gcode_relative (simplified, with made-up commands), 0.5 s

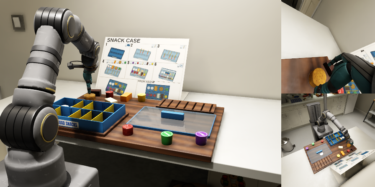R 579 174 74, 0 0 -100, 82 57 -1, 43, tips 13 1 105, 13 77 105, 6 37 62. Base. Camera -365 -441 406, 88 35 -31, 36 -93 -2

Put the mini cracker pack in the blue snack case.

G91 G1 X-0.8 Y-0.3 Z-11.6 A0.0 B0.0 C0.0 S42.5
M100 (thumb) -0.2 1.1 0.0
M100 (index) -0.1 -1.4 0.1
